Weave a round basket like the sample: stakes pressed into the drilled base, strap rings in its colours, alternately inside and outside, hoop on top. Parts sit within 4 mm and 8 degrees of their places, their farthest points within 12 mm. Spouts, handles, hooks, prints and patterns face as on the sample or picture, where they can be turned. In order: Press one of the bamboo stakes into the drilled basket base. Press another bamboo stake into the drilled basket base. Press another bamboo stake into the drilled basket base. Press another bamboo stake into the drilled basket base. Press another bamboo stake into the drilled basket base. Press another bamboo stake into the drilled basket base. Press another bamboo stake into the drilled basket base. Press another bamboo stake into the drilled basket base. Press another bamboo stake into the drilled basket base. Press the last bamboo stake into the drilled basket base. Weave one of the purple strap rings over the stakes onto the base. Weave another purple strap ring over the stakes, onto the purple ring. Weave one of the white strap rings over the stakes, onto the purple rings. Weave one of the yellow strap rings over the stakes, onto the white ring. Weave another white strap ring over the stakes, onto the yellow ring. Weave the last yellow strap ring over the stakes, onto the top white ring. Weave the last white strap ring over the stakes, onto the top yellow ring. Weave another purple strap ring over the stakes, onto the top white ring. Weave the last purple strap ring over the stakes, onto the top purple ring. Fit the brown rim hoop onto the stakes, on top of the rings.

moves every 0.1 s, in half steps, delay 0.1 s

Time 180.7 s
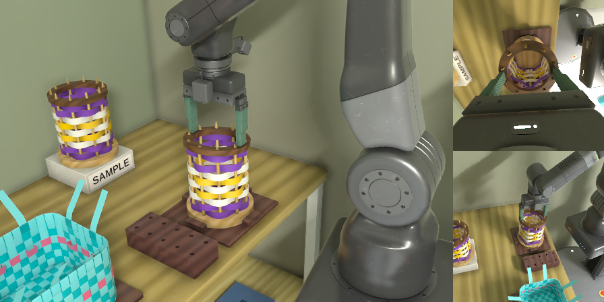C528 R488608473500600500582500442102e537489424

R501516499
hold
hold
R503494500
R503472500
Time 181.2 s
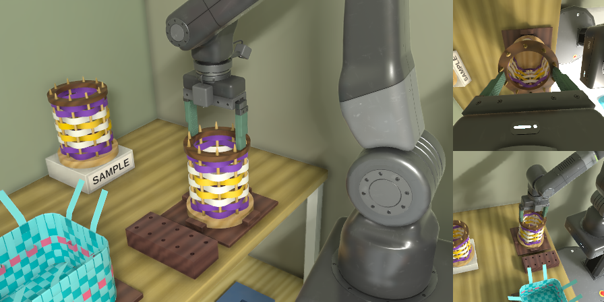C528 R488609473500600500582500442102e537489424

R501438499
R501414499500500500508
R501404499
R500408500
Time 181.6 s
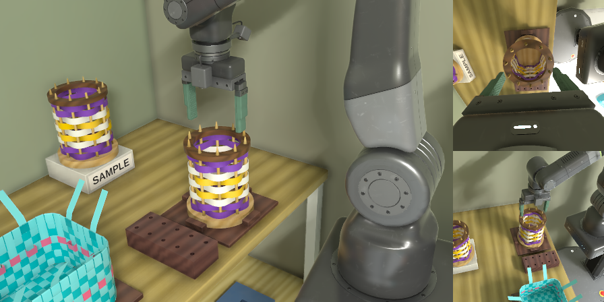C528 R488593473500600500582500442102e547487418

R500428500
R500454500
R500478500
hold
